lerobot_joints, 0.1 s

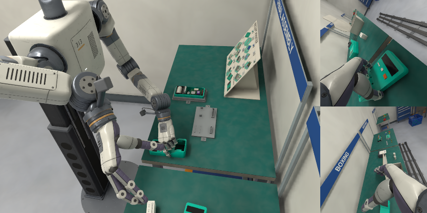R joints 4 130 -10 132 -123 60 4, 491 -462 503, 83 4 -56, -11 -97 -23, 96, tips 15 -12 123, 21 106 124, 4 106 125, -13 107 122, -28 104 102. L joints 9 15 -46 96 32 -52 -54, 417 -29 19, 34 1 -94, -3 100 0, 49, tips 15 -2 125, 15 -90 126, 6 -44 69, -9 -40 61, -21 -40 55. Torso joints 848. Camera 618 -739 961, -23 70 -68, 97 22 -9
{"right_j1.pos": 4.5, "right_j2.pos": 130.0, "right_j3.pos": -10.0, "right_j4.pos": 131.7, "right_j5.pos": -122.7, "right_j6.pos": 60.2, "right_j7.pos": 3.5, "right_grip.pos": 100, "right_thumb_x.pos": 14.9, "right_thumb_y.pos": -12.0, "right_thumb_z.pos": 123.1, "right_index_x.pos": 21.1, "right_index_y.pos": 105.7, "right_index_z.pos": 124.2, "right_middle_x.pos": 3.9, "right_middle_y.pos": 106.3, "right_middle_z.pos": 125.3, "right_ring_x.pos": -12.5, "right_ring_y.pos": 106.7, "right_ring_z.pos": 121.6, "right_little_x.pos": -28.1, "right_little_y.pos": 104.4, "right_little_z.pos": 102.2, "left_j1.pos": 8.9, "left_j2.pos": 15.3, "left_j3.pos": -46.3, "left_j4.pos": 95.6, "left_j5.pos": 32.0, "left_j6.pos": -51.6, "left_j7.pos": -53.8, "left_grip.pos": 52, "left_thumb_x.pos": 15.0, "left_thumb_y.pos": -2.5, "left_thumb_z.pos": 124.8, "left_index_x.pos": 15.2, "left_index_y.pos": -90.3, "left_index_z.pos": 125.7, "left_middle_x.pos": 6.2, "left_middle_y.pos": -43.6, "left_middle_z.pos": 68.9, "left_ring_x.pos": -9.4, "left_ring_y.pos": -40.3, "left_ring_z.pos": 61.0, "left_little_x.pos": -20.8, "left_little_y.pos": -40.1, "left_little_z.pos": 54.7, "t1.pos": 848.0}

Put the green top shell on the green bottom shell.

{"right_j1.pos": 4.6, "right_j2.pos": 130.0, "right_j3.pos": -10.1, "right_j4.pos": 131.8, "right_j5.pos": -122.7, "right_j6.pos": 60.2, "right_j7.pos": 3.6, "right_grip.pos": 100, "right_thumb_x.pos": 14.9, "right_thumb_y.pos": -12.0, "right_thumb_z.pos": 123.1, "right_index_x.pos": 21.1, "right_index_y.pos": 105.6, "right_index_z.pos": 124.3, "right_middle_x.pos": 3.9, "right_middle_y.pos": 106.3, "right_middle_z.pos": 125.3, "right_ring_x.pos": -12.6, "right_ring_y.pos": 106.7, "right_ring_z.pos": 121.6, "right_little_x.pos": -28.1, "right_little_y.pos": 104.4, "right_little_z.pos": 102.2, "left_j1.pos": 7.9, "left_j2.pos": 15.1, "left_j3.pos": -44.6, "left_j4.pos": 97.0, "left_j5.pos": 32.7, "left_j6.pos": -52.3, "left_j7.pos": -53.9, "left_grip.pos": 36, "left_thumb_x.pos": 15.0, "left_thumb_y.pos": -16.4, "left_thumb_z.pos": 124.9, "left_index_x.pos": 15.8, "left_index_y.pos": -76.9, "left_index_z.pos": 125.8, "left_middle_x.pos": 6.2, "left_middle_y.pos": -43.5, "left_middle_z.pos": 67.0, "left_ring_x.pos": -9.9, "left_ring_y.pos": -40.2, "left_ring_z.pos": 59.3, "left_little_x.pos": -20.7, "left_little_y.pos": -39.7, "left_little_z.pos": 53.5, "t1.pos": 848.1}
